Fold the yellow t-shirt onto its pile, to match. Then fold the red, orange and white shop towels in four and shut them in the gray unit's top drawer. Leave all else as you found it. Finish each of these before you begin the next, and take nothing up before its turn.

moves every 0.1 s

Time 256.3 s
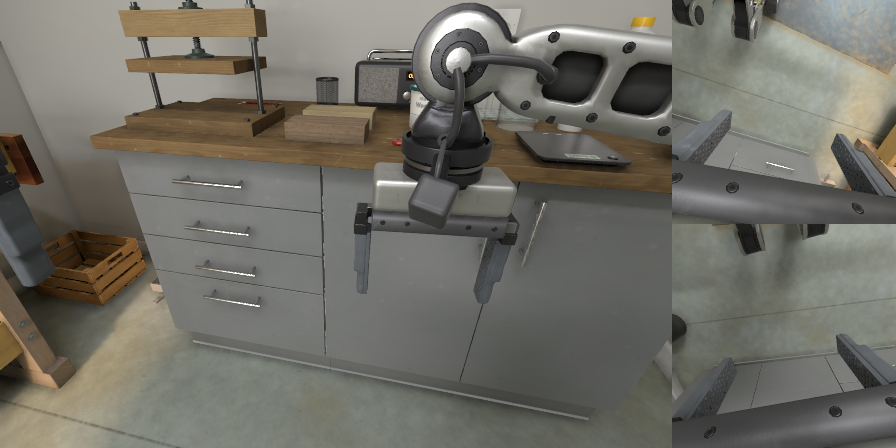C530 R524555315500600500401500512110e589511286 L429538302500600500401500512110e385492245 E507530

hold
E509499
E531498
E563495
E596492
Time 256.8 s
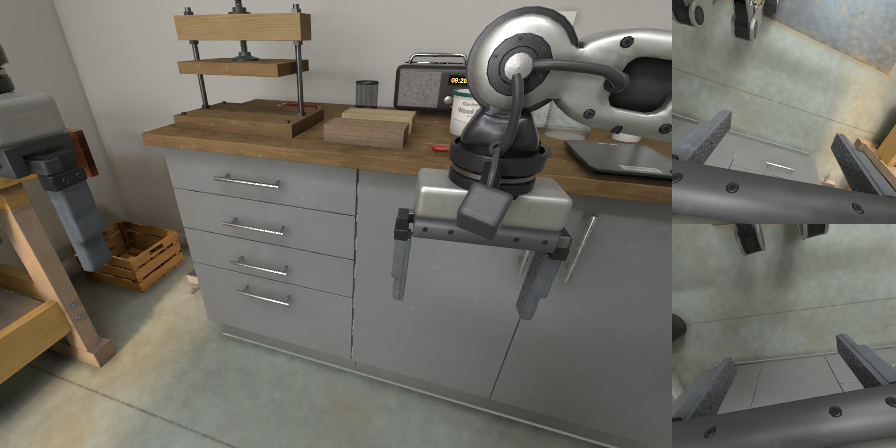C529 R537555310500600500404500527110e597511272 L441538312500600500404500527110e389492263 E515529

E624490
E641489
E645489
E636489
E615491
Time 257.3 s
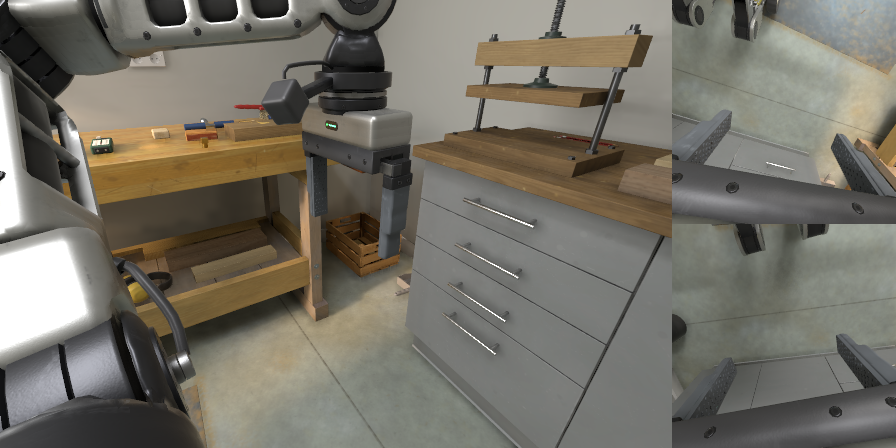C526 R584557265500600500446500584110e603513197 L513540330500600500446500584110e441493327 E557526

E584493
E549496
hold
hold
hold
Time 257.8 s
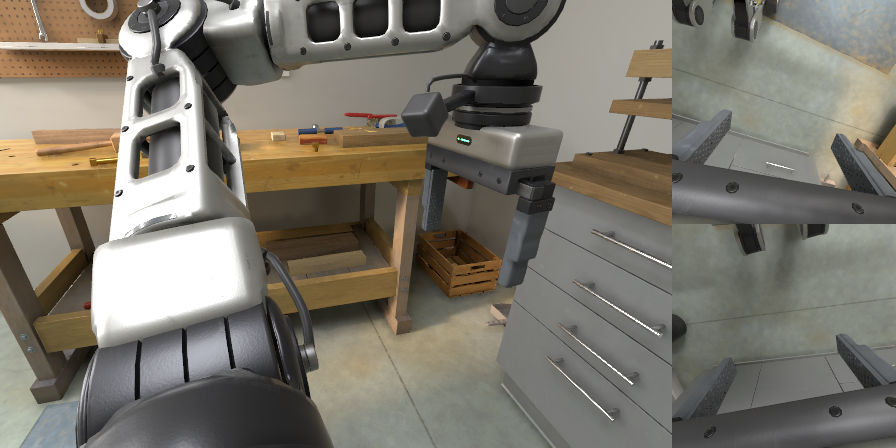C525 R590557246500600500466500594110e594513174 L536540324500600500466500594110e466494338 E570525

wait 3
E498500
E487500
E468500
E444500
E419500
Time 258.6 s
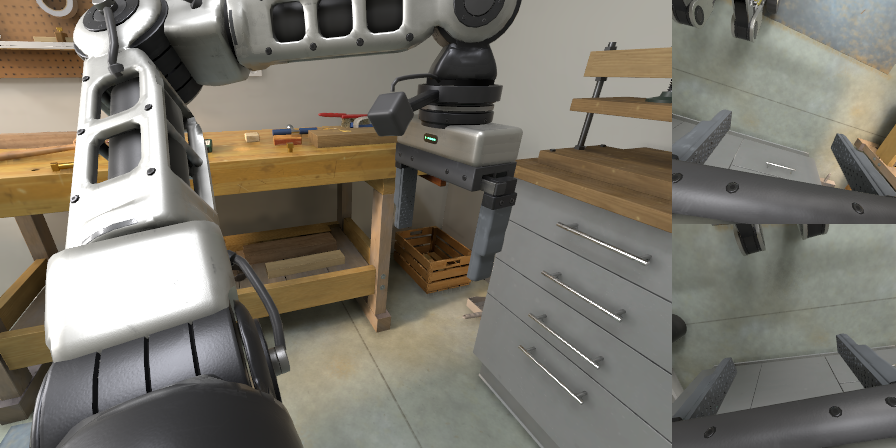C525 R588557255500600500456500590110e599513184 L526540327500600500456500590110e454494334 E564525

E395500
E372500
E353500
E338500
E327500
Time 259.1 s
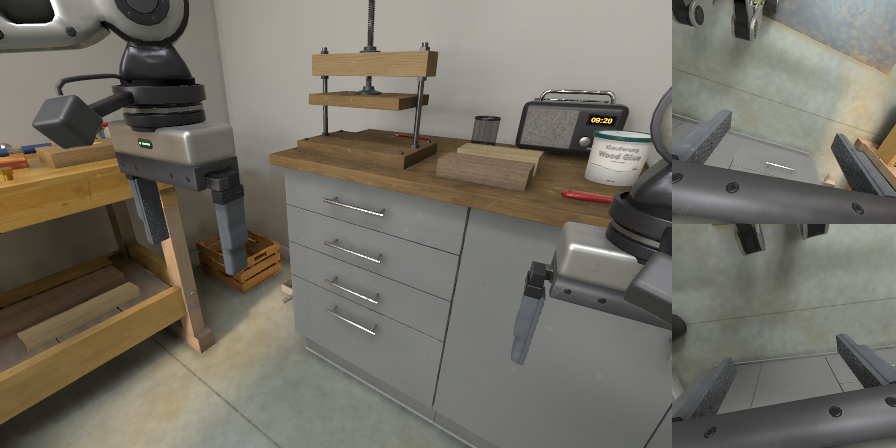C525 R551557302500600500410500543110e604513254 L457540320500600500410500543110e397494280 E525525

E320500
E317500
E318500
E324500
E334500
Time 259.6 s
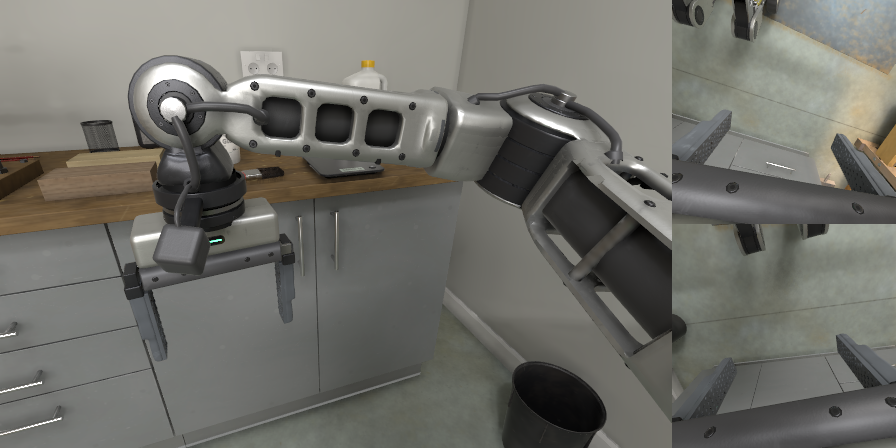C525 R467557310500600500413500450110e536513326 L399540243500600500413500450110e397494171 E470525

E348500
E366500
E387500
E411500
E437500
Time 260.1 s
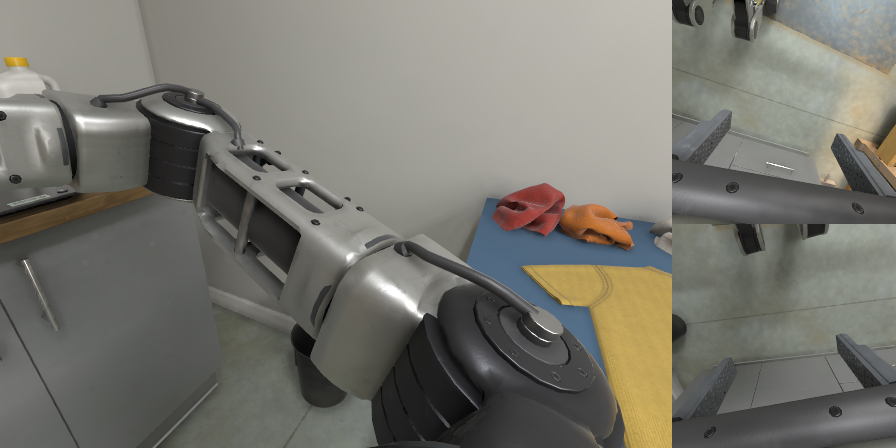C525 R421557267500600500466500406110e463513325 L412540172500600500466500406110e458494117 E429525

E463500
hold
hold
hold
hold
hold
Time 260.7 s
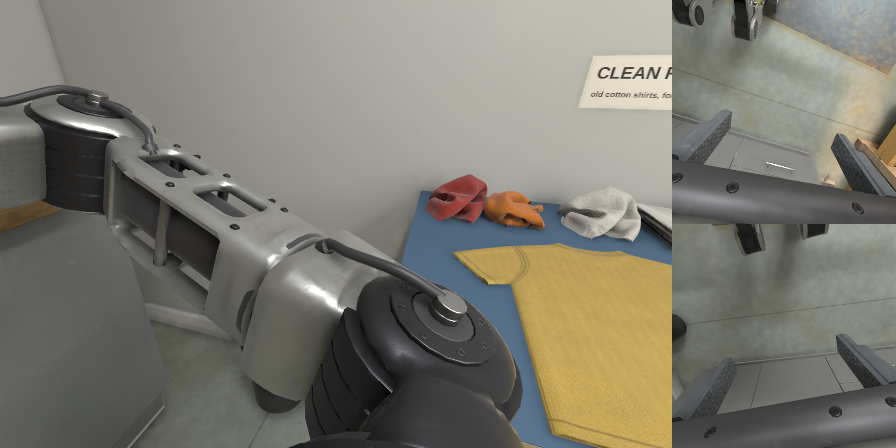C525 R416557257500600500479500402110e451513319 L420540161500600500479500402110e472494112 E422525

hold
E500502
E499519
E497548
E495579
E493598
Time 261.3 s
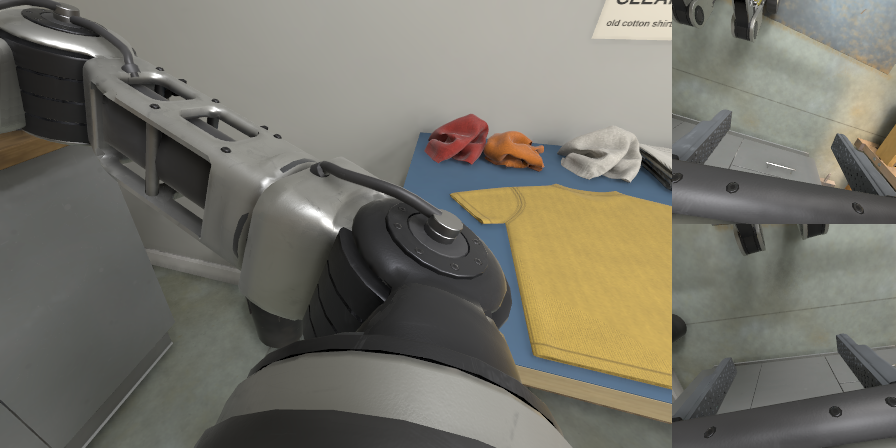C537 R416552257500600500480500402110e449508320 L421535162500600500480500402110e474489114 E421537

E493597
E495574
hold
hold
hold
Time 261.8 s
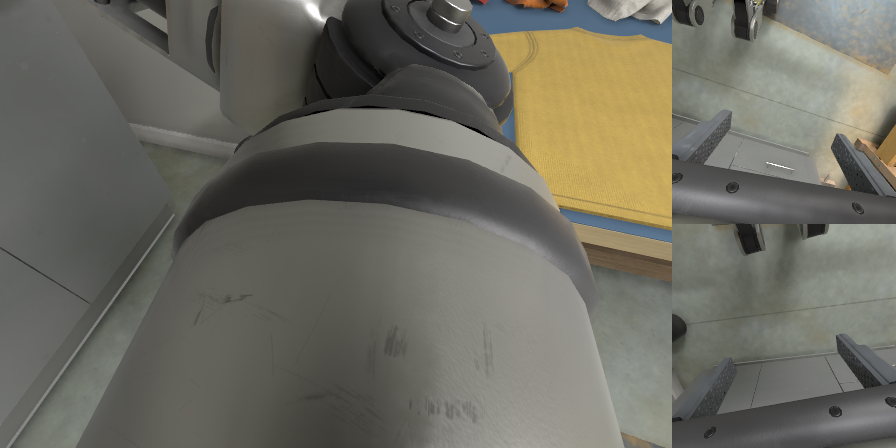C555 R415546260500600500482500402110e447502324 L423529165500600500482500402110e477483118 E420555

hold
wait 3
E506498
E526493
E555486
E588478
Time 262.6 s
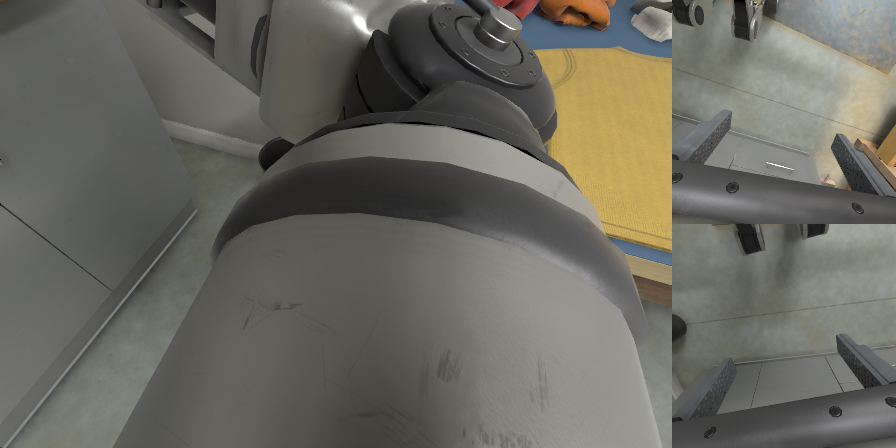C553 R419547271500600500470500405110e460503330 L414530175500600500470500405110e462483121 E428553

E617471
E640465
E654461
E658460
E652462
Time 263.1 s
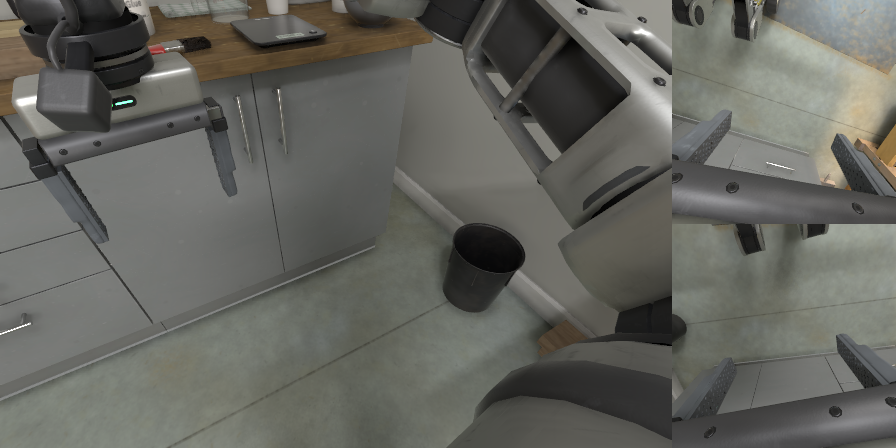C542 R468550314500600500412500452110e538506329 L399533248500600500412500452110e397487176 E471542

E636466
E611472
E579480
hold
hold
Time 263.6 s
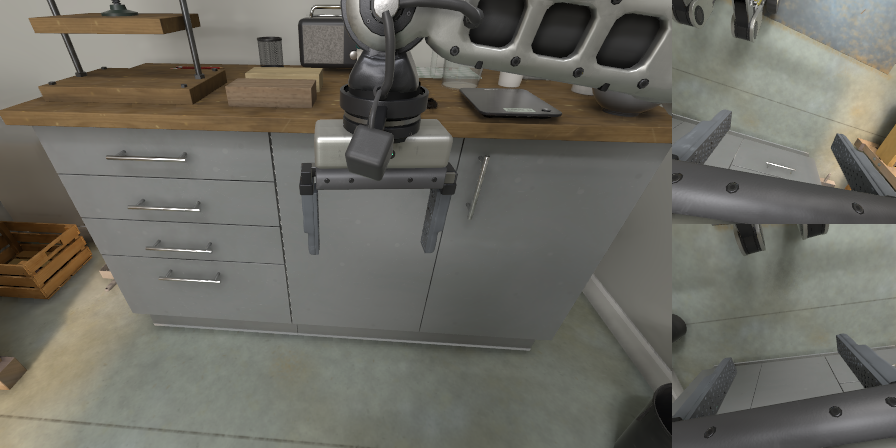C535 R512553318500600500400500499110e581509298 L420536293500600500400500499110e384490231 E499535

hold
hold
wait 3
B498500500
B490500500
B477500500
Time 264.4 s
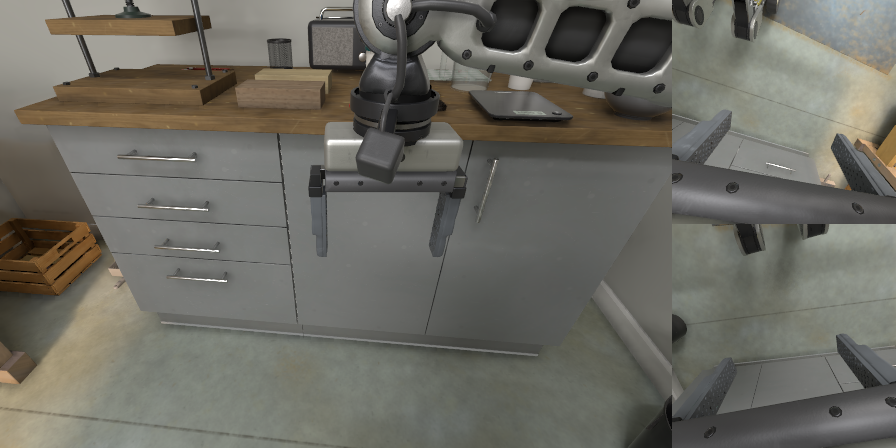C535 R513553318500600500400500500110e582509296 L421536294500600500400500500110e384490232 E500535

B462500500
B450500500
B443500500
B439500500
B440500500
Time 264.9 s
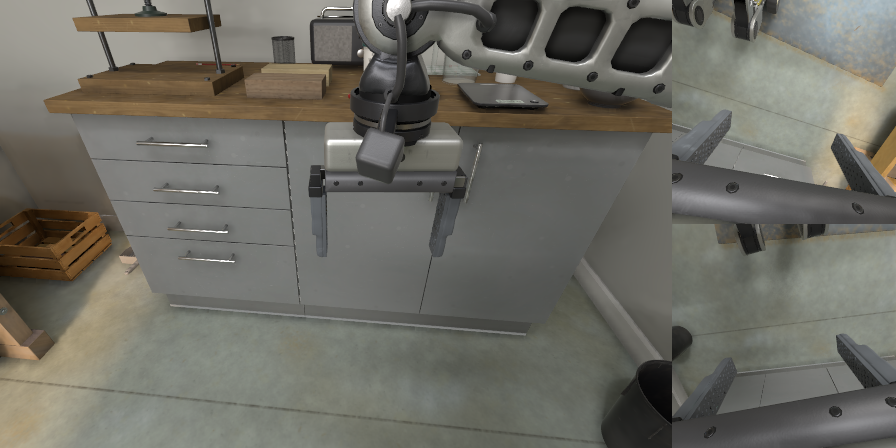C535 R513553318500600500400500500110e582509297 L421536294500600500400500500110e384490232 E500535

B445500500
B454500500
B466500500
B480500500
hold
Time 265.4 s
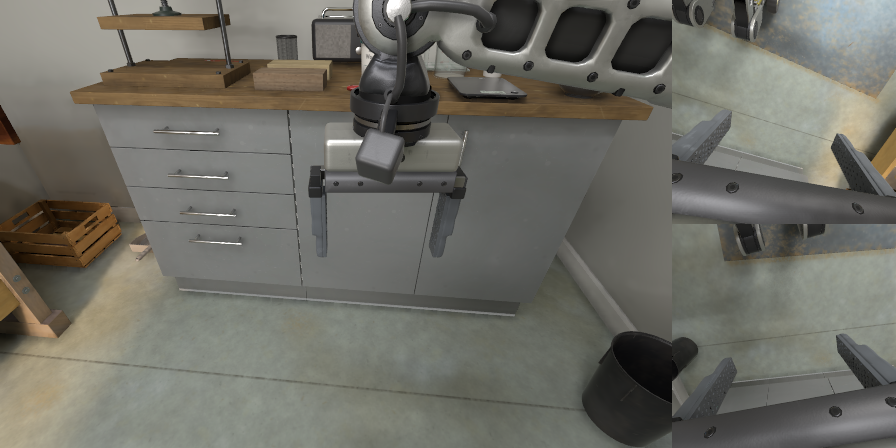C534 R513553318500600501400500500110e582509297 L421536294500600500400500500110e384490232 E500535

B499500496
B499500489
B496500481
B493500475
B491500469
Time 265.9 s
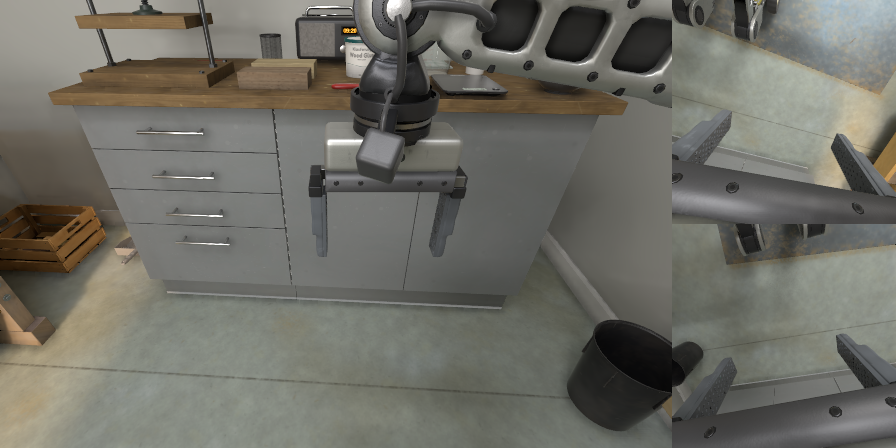C535 R513553318500600500400500500110e582509297 L421536294500600500400500500110e384490232 E500535

L501500500 B490500463
R501500500 B488501457
B487501451
B486501445
B485501440
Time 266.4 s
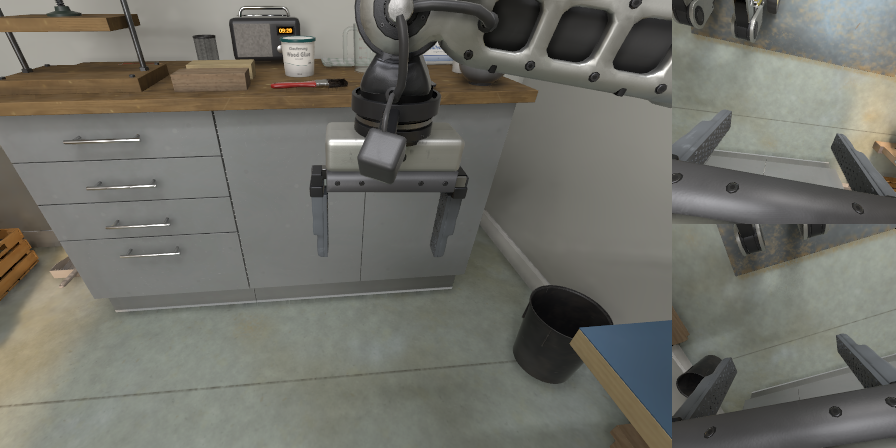C535 R514553318500600500400500500110e582509297 L421536294500600500400500500110e384489232 E500535

B483501435
L500500500 B482501431
B481501428
R501500500 B480501424
B479501421
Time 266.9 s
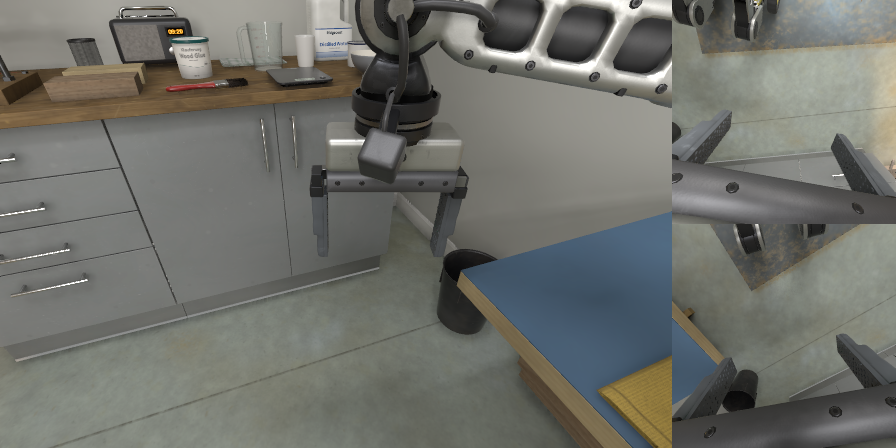C535 R514553318500600500400500500110e582509297 L421536294500600500400500500110e384489232 E500535

B479502418
B479502416
L500500501 B478502415
B478501414
B478502413
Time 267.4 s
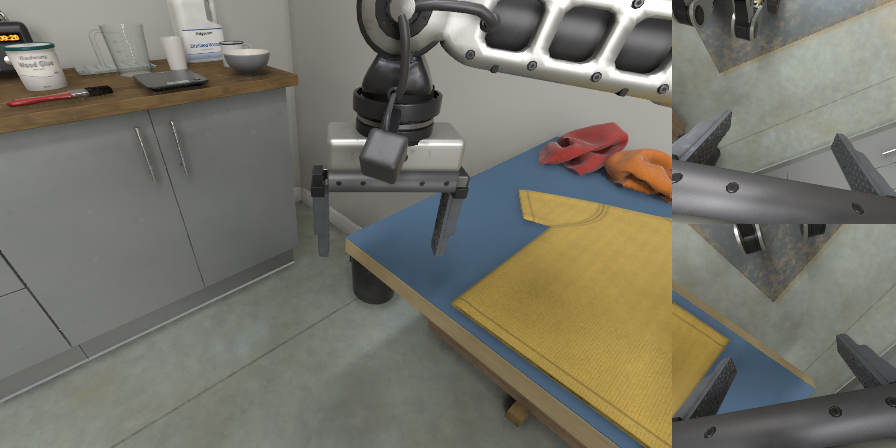C535 R514553318500600500400500500110e582509297 L421536294500600500400500500110e384489233 E500535

B478502413
B477502414
B478501415
B478501417
B479502419
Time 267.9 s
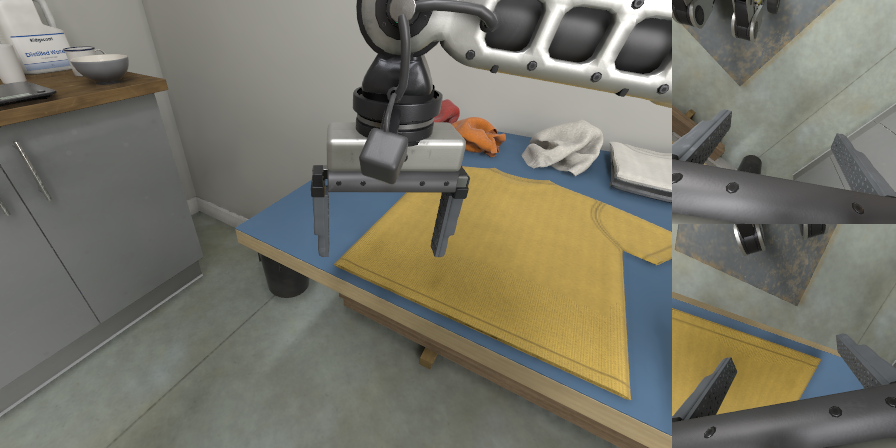C535 R514553318500600500400500500110e582509297 L421536294500600500400500500110e384489233 E500535

B480502422
B481502425
L500500500 B482501428
B482501432
B483501437
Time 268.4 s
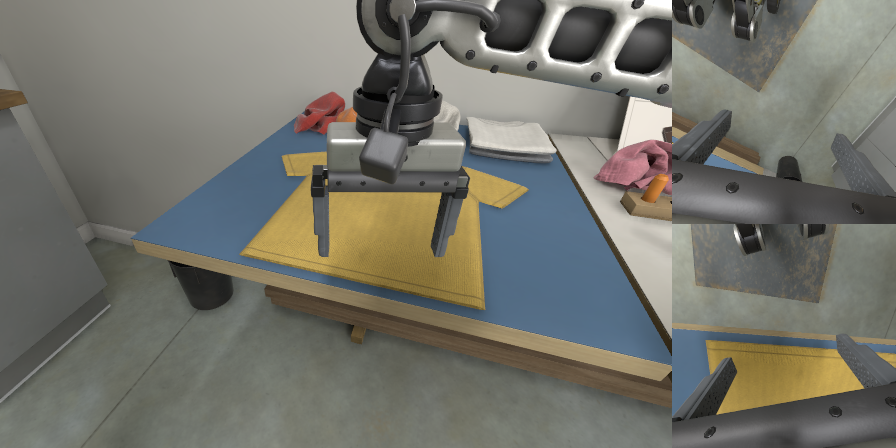C535 R514553318500600500400500500110e582509297 L421536294500600500400500500110e384489232 E500535

R499500500 B485501442
L499500499 B487500447
B488500452
B489500458
B491501464
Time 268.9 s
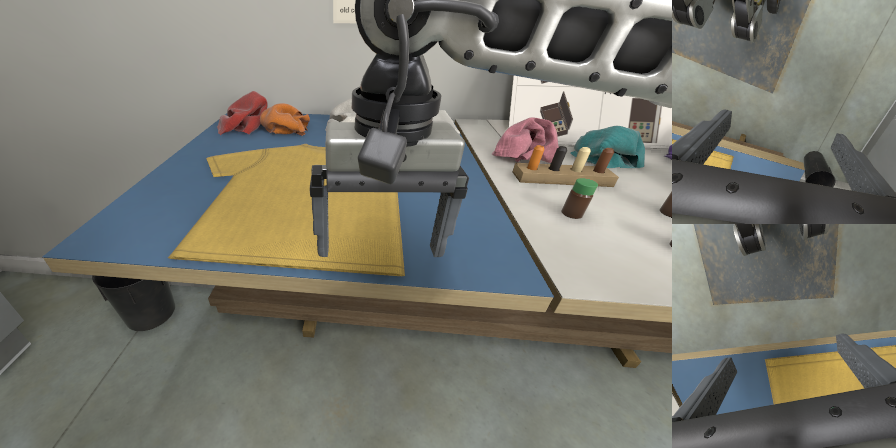C535 R514553318500600500400500500110e582509297 L421536294500600500400500500110e384489232 E500535

B492501471
R499500500 B494500477
B496500484
L499500500 B498500490
hold
